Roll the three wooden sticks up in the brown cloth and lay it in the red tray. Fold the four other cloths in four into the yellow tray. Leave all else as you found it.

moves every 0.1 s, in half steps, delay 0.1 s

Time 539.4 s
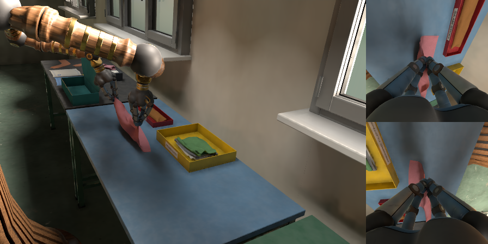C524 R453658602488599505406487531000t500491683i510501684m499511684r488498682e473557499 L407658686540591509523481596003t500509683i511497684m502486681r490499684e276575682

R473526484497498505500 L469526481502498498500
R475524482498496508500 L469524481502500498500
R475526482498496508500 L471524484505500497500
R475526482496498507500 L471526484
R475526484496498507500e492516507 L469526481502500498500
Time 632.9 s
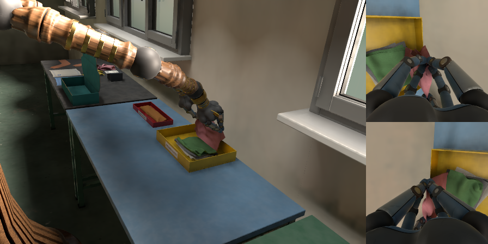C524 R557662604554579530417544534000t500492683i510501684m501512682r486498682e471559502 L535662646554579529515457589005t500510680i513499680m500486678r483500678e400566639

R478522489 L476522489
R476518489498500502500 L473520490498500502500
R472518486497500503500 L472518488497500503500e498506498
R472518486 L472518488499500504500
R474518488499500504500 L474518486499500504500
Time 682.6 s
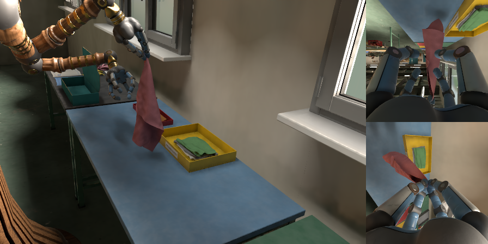C524 R462571594553580529583457465001t500491682i510504681m498512684r489499684e338573579 L432633636541550424545561565060t500540679i540500678m500460679r460500679e302607661

hold
hold
hold
hold
hold
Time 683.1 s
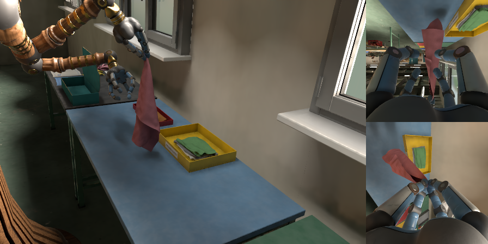C524 R462571594553580529583457465001t500491682i510504681m498512684r489499684e338573579 L432633636541550424545561565060t500540679i540500678m500460679r460500679e302607661

hold
hold
hold
hold
hold
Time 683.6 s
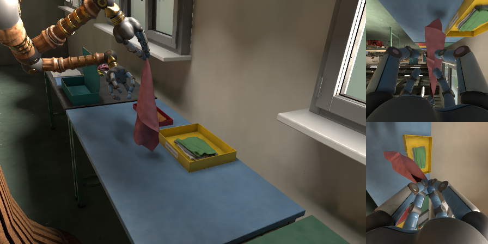C524 R462571594553580529583457465001t500491682i510504681m498512684r489499684e338573579 L432633636541550424545561565060t500540679i540500678m500460679r460500679e302607661

hold
hold
hold
hold
hold
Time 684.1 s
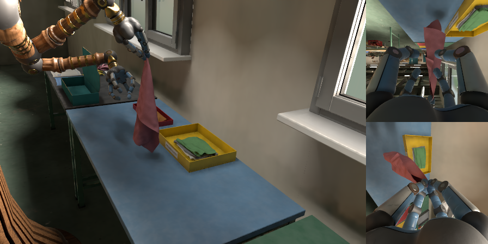C524 R462571594553580529583457465001t500491682i510504681m498512684r489499684e338573579 L432633636541550424545561565060t500540679i540500678m500460679r460500679e302607661

hold
hold
hold
hold
hold
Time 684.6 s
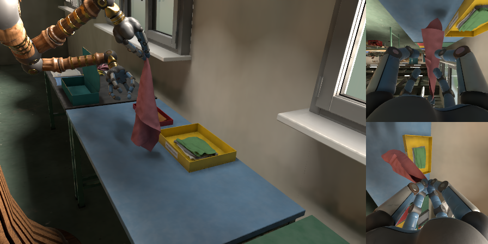C524 R462571594553580529583457465001t500491682i510504681m498512684r489499684e338573579 L432633636541550424545561565060t500540679i540500678m500460679r460500679e302607661

hold
hold
hold
hold
hold
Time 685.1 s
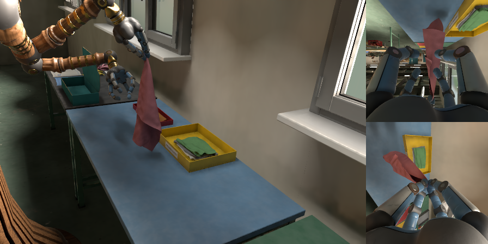C524 R462571594553580529583457465001t500491682i510504681m498512684r489499684e338573579 L432633636541550424545561565060t500540679i540500678m500460679r460500679e302607661

hold
hold
hold
hold
hold
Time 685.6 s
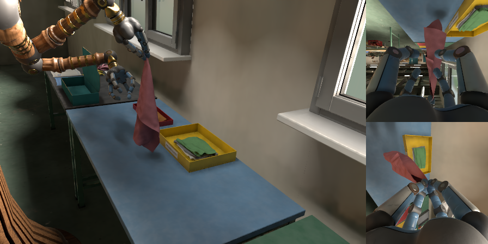C524 R462571594553580529583457465001t500491682i510504681m498512684r489499684e338573579 L432633636541550424545561565060t500540679i540500678m500460679r460500679e302607661

hold
hold
hold
hold
hold
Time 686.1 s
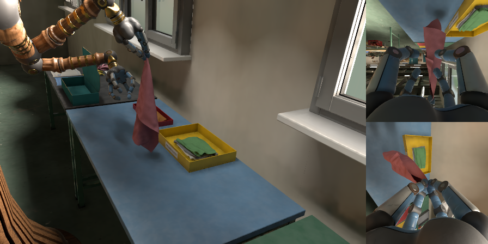C524 R462571594553580529583457465001t500491682i510504681m498512684r489499684e338573579 L432633636541550424545561565060t500540679i540500678m500460679r460500679e302607661

hold
hold
hold
hold
hold
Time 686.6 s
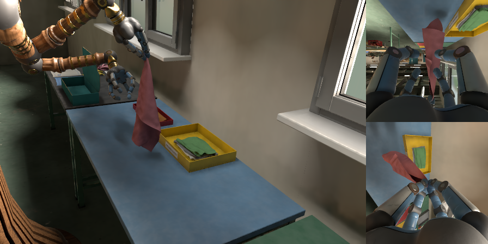C524 R462571594553580529583457465001t500491682i510504681m498512684r489499684e338573579 L432633636541550424545561565060t500540679i540500678m500460679r460500679e302607661

hold
hold
hold
hold
hold
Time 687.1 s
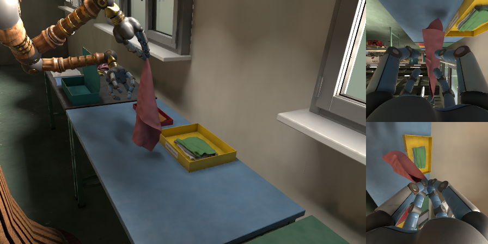C524 R462571594553580529583457465001t500491682i510504681m498512684r489499684e338573579 L432633636541550424545561565060t500540679i540500678m500460679r460500679e302607661

hold
hold
hold
hold
hold
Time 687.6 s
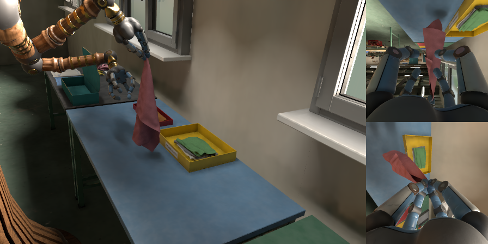C524 R462571594553580529583457465001t500491682i510504681m498512684r489499684e338573579 L432633636541550424545561565060t500540679i540500678m500460679r460500679e302607661

hold
hold
hold
hold
hold
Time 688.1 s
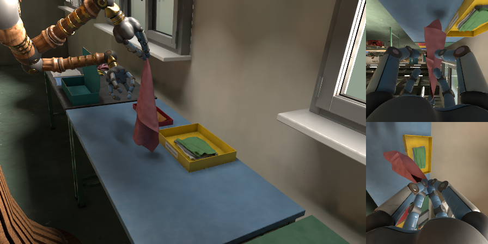C524 R462571594553580529583457465001t500491682i510504681m498512684r489499684e338573579 L432633636541550424545561565060t500540679i540500678m500460679r460500679e302607661

hold
hold
hold
hold
hold
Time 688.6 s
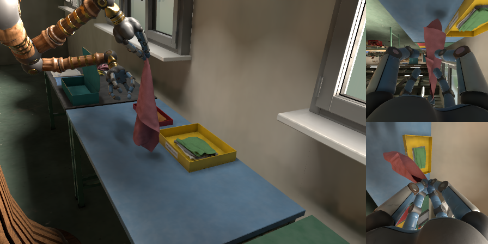C524 R462571594553580529583457465001t500491682i510504681m498512684r489499684e338573579 L432633636541550424545561565060t500540679i540500678m500460679r460500679e302607661

hold
hold
hold
hold
hold
